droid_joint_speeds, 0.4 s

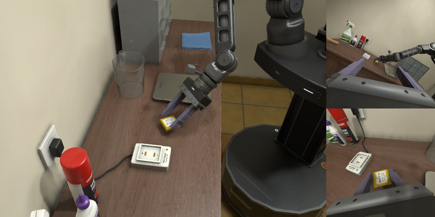R joints 10 45 23 112 55 -48 118, 654 -141 47, 72 -15 -67, -21 -98 0, 56. L joints -39 -34 -93 145 46 56 52, 362 230 210, 66 -75 -7, -70 -65 30, 110. Torso joints 545. Camera 1107 420 770, -44 -58 -68, -80 60 0

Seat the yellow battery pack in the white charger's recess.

[-0.26, 0.26, 0.03, -0.34, 0.51, -0.58, 0.17, 0.58, 0.00, 0.00, 0.00, 0.00, 0.00, 0.00, 0.00, 0.00, 0.000]
